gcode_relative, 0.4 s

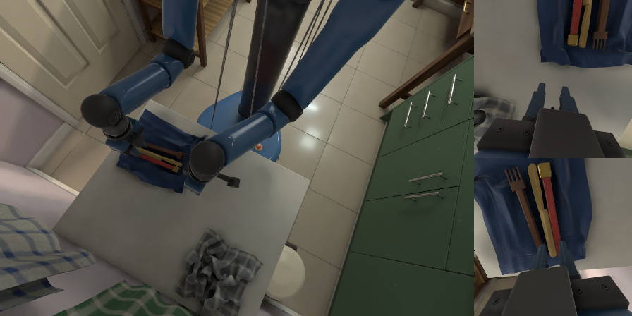R 512 -200 842, 2 4 -100, 99 10 2, 23. L 526 24 853, 14 -14 -98, -99 1 -14, 29. Base. Camera 605 140 1521, -30 -6 -95, -45 89 8

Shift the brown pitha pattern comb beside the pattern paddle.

T1 G91 G1 X-8.0 Y8.1 Z-3.4 A-0.5 B-1.0 C1.0 S20.1
